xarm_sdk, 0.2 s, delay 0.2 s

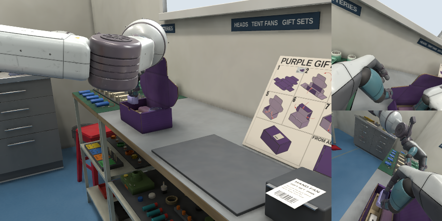R 727 58 128, -9 0 -100, 1 100 0, 17, tips 21 32 154, 23 82 155, 9 56 79. L 809 201 184, 10 -81 -58, -99 -12 0, 30, tips 22 -33 153, 30 -83 155, 6 -83 154. Base. Camera 283 -1086 368, 44 86 -26, 88 -47 -6
right.set_servo_cartesian([727.5, 58.0, 127.8, -179.9, -5.0, 179.5])
right.set_gripper_position(120)
right.move_thumb(20.9, 31.8, 153.6)
right.move_index(22.9, 82.1, 155.0)
right.move_middle(8.9, 55.9, 79.0)
left.set_servo_cartesian([809.3, 200.8, 184.4, -180.0, -54.7, -82.9])
left.set_gripper_position(212)
left.move_thumb(21.5, -33.3, 153.2)
left.move_index(29.7, -83.5, 154.9)
left.move_middle(5.7, -83.4, 154.2)
base.move(0.0, 0.0, 0.0)

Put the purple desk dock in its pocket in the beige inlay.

right.set_servo_cartesian([727.0, 56.9, 114.2, -180.0, -3.8, 179.5])
right.set_gripper_position(10)
right.move_thumb(23.1, 52.4, 148.5)
right.move_index(25.8, 63.0, 149.3)
right.move_middle(8.9, 56.0, 79.1)
left.set_servo_cartesian([809.3, 200.3, 184.2, -179.9, -54.7, -83.0])
left.set_gripper_position(215)
left.move_thumb(21.6, -33.0, 153.2)
left.move_index(29.6, -83.7, 154.9)
left.move_middle(5.9, -83.2, 154.6)
base.move(-0.1, 0.0, 0.0)
